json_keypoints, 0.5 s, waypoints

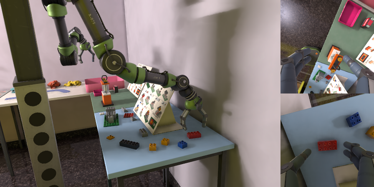R 564 -369 61, -6 -11 -99, -93 36 2, 84, tips 0 -51 145, 12 50 147, -12 50 146. L 325 613 363, 0 0 -100, 100 8 0, 84, tips 0 51 146, 12 -50 147, -12 -50 147. Base. Camera -111 -1032 492, 47 84 -26, 86 -50 -6
{"right": {"points": [571.4, -355.6, 180.3, 612.2, -387.9, 60.4, 515.7, -350.4, 62.2], "thumb": [0.0, -50.9, 145.3], "index": [11.5, 49.9, 146.6], "middle": [-11.5, 49.6, 146.4]}, "left": {"points": [324.5, 612.7, 483.4, 376.4, 616.9, 363.5, 272.9, 608.9, 363.3], "thumb": [0.0, 50.8, 145.6], "index": [11.5, -50.1, 146.8], "middle": [-11.5, -50.0, 146.8]}, "base": [0.0, 0.0, 0.000]}

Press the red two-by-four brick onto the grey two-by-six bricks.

{"right": {"points": [570.7, -356.7, 156.9, 607.2, -386.3, 37.2, 520.8, -352.6, 38.4], "thumb": [0.0, -44.9, 145.3], "index": [11.5, 44.9, 146.7], "middle": [-11.5, 44.6, 146.4]}, "left": {"points": [324.5, 612.9, 483.3, 376.7, 617.1, 363.3, 272.6, 609.0, 363.2], "thumb": [0.0, 50.8, 145.3], "index": [11.5, -49.8, 146.7], "middle": [-11.5, -49.8, 146.7]}}
